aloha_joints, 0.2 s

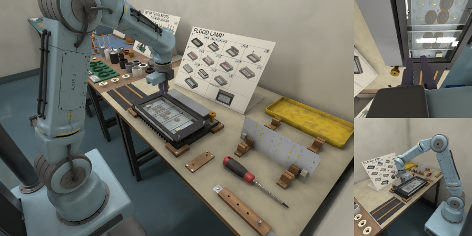R joints -11 18 5 106 -20 66 78, 498 116 101, 0 -1 -100, -98 -20 0, 15. Torso joints 336. Base. Camera 99 -479 499, 48 63 -61, 78 -63 -3
[-0.191, 0.318, 0.089, 1.844, -0.355, 1.156, 1.354, 0.20, 0.336, 0.000, 0.000, 0.000]

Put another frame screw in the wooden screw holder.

[-0.275, 0.372, 0.103, 1.765, -0.371, 1.183, 1.442, 0.20, 0.336, 0.000, 0.000, 0.000]
